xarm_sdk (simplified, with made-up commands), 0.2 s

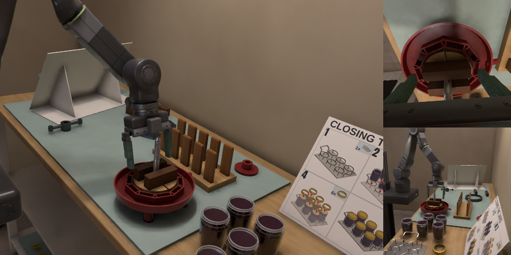R 459 -261 130, 0 -24 -97, 100 -1 0, 110. Base. Camera -44 -929 600, 63 66 -40, 75 -66 10
arm.set_servo_cartesian([459.0, -260.6, 130.0, 179.8, 14.1, 89.5])
arm.set_gripper_position(849)
base.move(0.0, 0.0, 0.0)

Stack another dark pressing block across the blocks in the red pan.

arm.set_servo_cartesian([464.9, -249.1, 168.4, 179.7, 13.4, 86.4])
base.move(-0.2, 0.0, 0.0)
